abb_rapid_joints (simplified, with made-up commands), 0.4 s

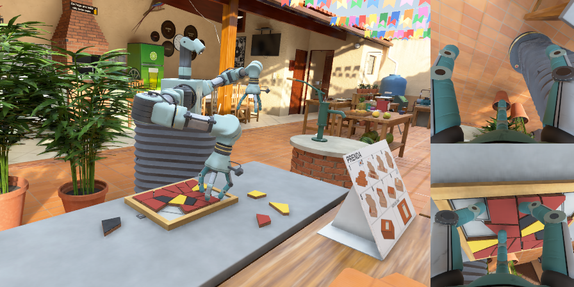R joints 89 101 -100 113 -133 113 -46, 226 -575 44, -20 -8 -98, -91 -35 22, 62, tips 0 -39 147, 34 19 147, -33 19 146. L joints 117 58 -93 119 -111 124 -56, 391 279 253, 0 0 -100, 26 -97 0, 142, tips 0 82 147, 71 -41 147, -71 -41 147. Torso joints 307. Base. Camera 287 -1550 454, -5 97 -23, 100 7 6
T_ROB_R: MoveAbsJ [88.9,101.2,-99.9,112.6,-133.4,112.7,-46.3], v10, fine, tool0;
T_ROB_R: g_MoveTo 61.9;
T_ROB_R: Set_thumb [0.0,-39.0,146.7];
T_ROB_R: Set_index [34.0,19.3,146.7];
T_ROB_R: Set_middle [-33.5,19.5,146.4];
T_ROB_L: MoveAbsJ [117.2,57.7,-93.4,118.6,-110.9,124.0,-55.7], v10, fine, tool0;
T_ROB_L: g_MoveTo 142.1;
T_ROB_L: Set_thumb [0.0,82.0,146.6];
T_ROB_L: Set_index [71.1,-41.0,146.5];
T_ROB_L: Set_middle [-71.1,-41.0,146.5];
Set_torso [306.9];
Set_base [0.0,0.0,0.0];

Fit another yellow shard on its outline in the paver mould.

T_ROB_R: MoveAbsJ [89.2,95.7,-96.1,113.2,-131.1,113.8,-48.7], v150, fine, tool0;
T_ROB_R: g_MoveTo 55.4;
T_ROB_R: Set_thumb [0.0,-37.0,146.7];
T_ROB_R: Set_index [31.9,18.3,146.7];
T_ROB_R: Set_middle [-32.8,18.4,146.4];
T_ROB_L: MoveAbsJ [117.2,57.7,-93.5,118.5,-111.0,124.0,-55.7], v10, fine, tool0;
